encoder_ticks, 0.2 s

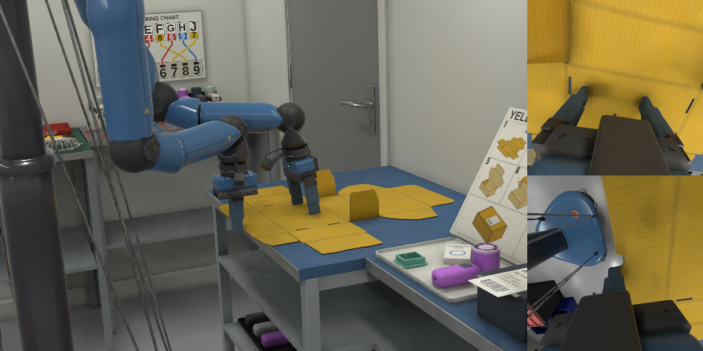R joints -36 -6 98 1 -92 -54, 336 -28 10, 0 1 -100, 100 -1 0, 0. L joints -24 19 68 -3 -80 24, 536 29 17, 14 0 -99, 0 -100 0, 93. Torso joints 809. Base. Camera -187 -1658 534, 33 91 -23, 93 -35 -6
1644,1981,3162,2056,1002,1432,0,1778,2261,2822,2010,1143,2322,93,809,0,0,2048

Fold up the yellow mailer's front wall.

1617,1954,3200,2010,1046,1458,0,1776,2266,2795,2004,1158,2327,94,808,0,0,2048
